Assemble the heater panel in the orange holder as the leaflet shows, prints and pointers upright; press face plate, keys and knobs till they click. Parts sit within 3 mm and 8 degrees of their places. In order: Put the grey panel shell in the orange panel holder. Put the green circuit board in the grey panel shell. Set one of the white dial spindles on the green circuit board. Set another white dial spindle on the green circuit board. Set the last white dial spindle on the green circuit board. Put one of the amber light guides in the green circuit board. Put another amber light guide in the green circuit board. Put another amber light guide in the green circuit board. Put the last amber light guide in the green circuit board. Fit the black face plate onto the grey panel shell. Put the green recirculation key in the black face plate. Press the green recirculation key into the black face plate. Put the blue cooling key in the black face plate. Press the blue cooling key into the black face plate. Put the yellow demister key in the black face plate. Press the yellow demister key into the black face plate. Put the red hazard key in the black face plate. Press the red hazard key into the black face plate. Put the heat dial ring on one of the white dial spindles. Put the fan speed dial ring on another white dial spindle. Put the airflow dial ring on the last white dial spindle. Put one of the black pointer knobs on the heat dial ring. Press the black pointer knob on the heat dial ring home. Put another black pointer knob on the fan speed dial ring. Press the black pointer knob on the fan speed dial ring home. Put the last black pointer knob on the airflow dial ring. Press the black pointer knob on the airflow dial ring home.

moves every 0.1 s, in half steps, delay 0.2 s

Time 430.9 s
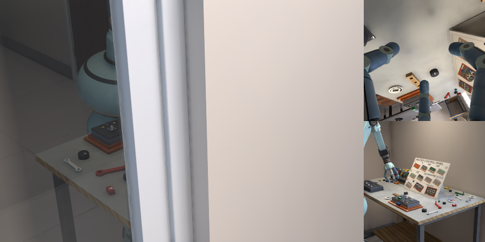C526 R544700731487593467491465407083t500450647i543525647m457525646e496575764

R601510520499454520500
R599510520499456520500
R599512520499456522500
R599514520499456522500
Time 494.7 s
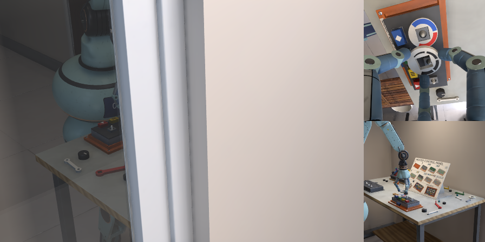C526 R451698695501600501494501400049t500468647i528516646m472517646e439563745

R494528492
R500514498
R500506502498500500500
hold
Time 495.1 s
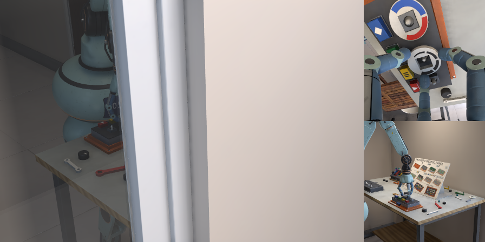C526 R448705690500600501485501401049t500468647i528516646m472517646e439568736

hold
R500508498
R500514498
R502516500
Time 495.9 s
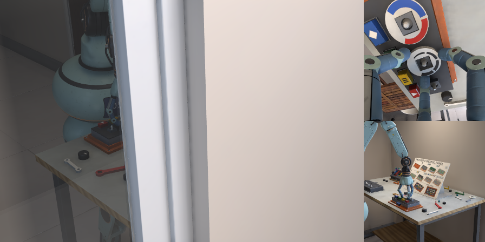C526 R448708691500600500485500401049t500468647i528516646m472517646e440569733

hold
Rt500504499i495497499m505496499
Rt500501500i498499500m502499500
Rt500499500i501501500m499501500
Rt500497500i503502500m498502500
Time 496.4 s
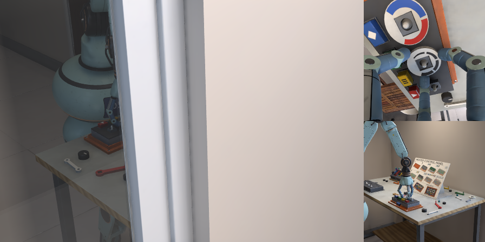C526 R448708691500600500485500401049t500467647i528516646m471517647e440569733

Rt500496500i503502500m497502500
hold
Ri502501500m499500500
hold
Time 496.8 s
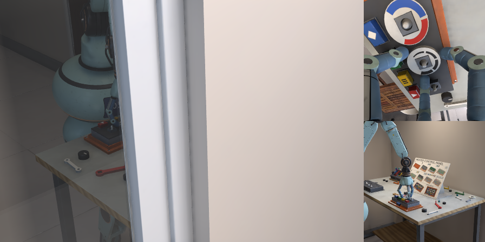C526 R448708691500600500485500401057t500463647i531518647m468519647e440569733

R500498500m499500500
R500482500i501500500
R500462496t500497500i503502500m497501500
R505442468500496500500
R512428436500492500500
R517424409500490500500
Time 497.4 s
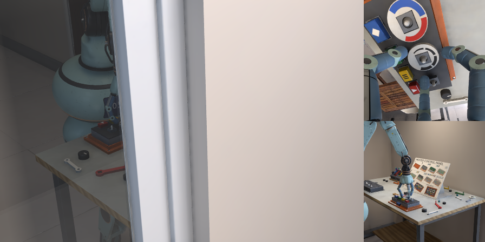C526 R448704690500600500485500401060t500462647i533519647m467519647e439567736

R520430395500488500500i501500500
R520428391500488500500
R520422391498488500500
R520420397498488500500
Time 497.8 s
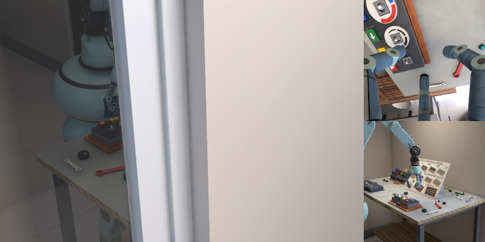C526 R452688672500600500493500400064t500460647i535520647m465520647e438567736

R519420403498488498500
R515428410498490498500
R513444426498492500500
R510470450500494500500
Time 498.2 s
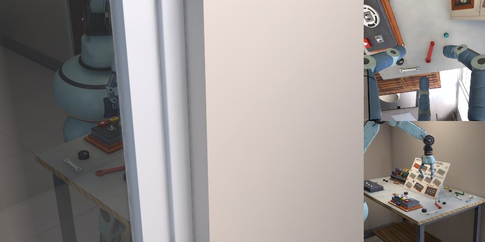C526 R456670649501600499502499400064t500460647i535520647m465520647e439572728

R507490468
R503500484
hold
hold
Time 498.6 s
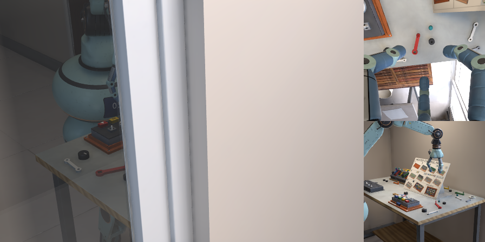C526 R459662638501600500506500400064t500460647i535520647m465520647e440578720

hold
hold
R500508500e500508502
R500520500e500522502
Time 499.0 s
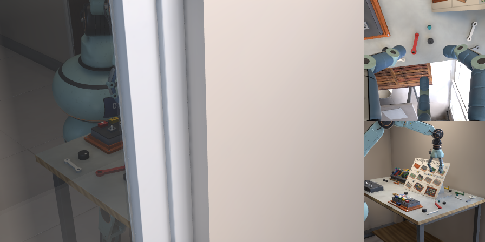C526 R459663637501600499506499400064t500460647i535520647m465520647e440578720

R500534502e500536502
R500542500e500542502
R500550500e500544500
R500548498e500542500
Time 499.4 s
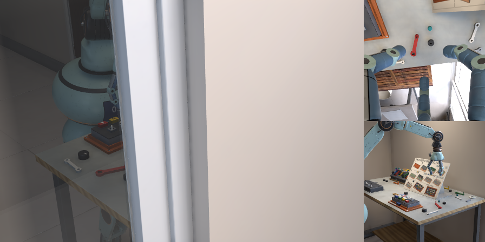C526 R459669637501600499506499400064t500460647i535520647m465520647e440583720

R500538500e500540500
R500538500e502540500
R500538500e502540500
R500542498e502540500
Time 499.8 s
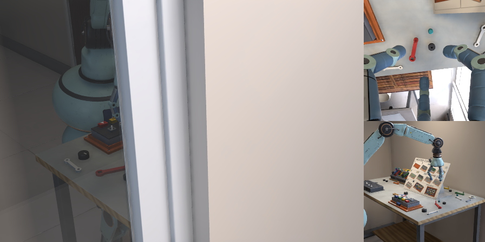C526 R459678637501600499506499400064t500460647i535520647m465520647e440592720

R500542500e502538500
R500540500e502538500
R502538500e502538500
R502538500e504538500
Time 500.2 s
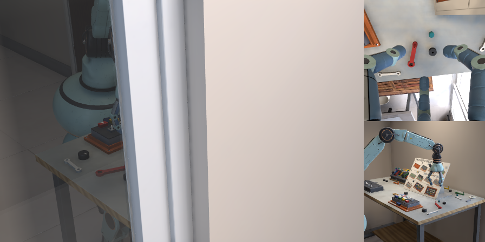C526 R459688637501600499506499400064t500460647i535520647m465520647e440601720

R500538500e504538500
R500534500e502536502
R500522500e502532504
Re502518504
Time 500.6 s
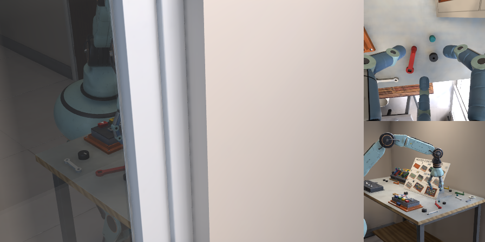C526 R459696637501600499506499400064t500460647i535520647m465520647e441609720

hold
hold
hold
hold
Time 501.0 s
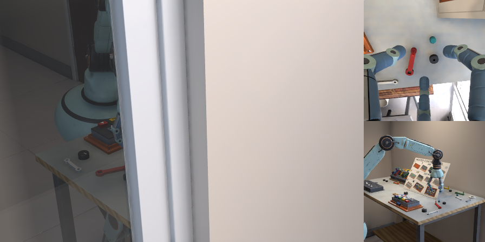C526 R459697637501600499506499400064t500460647i535520647m465520647e441613721

hold
B506497500
B517490500
R500504496500498500500 B529483500
B540477500
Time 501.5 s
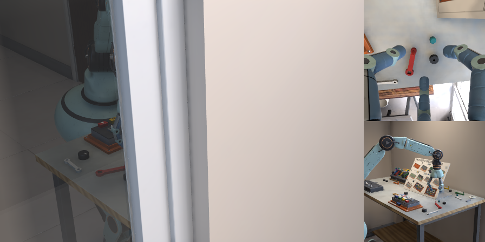C526 R459697637501600499506499400064t500460647i535520647m465520647e442613720

R500502498500500500500 B547473500
B551471500
R500502498 B551470500
B547472500
